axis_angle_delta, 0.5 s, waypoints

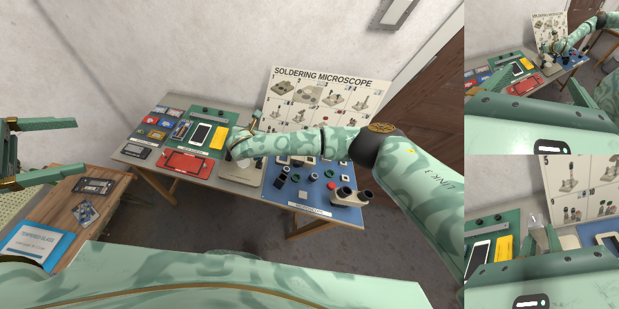R 595 -22 870, 84 -15 -53, -18 -98 -1, 22. L 301 331 1096, 60 -70 -38, -78 -62 -10, 110. Base. Camera 151 8 1328, 56 6 -82, 11 -99 0

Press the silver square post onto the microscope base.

right position: 0.0 -0.1 0.1; rotation: 0.48 0.68 0.56 0.9; gripper: 3.2
left position: 0.0 0.0 0.0
base: 0.0 0.0 0.0
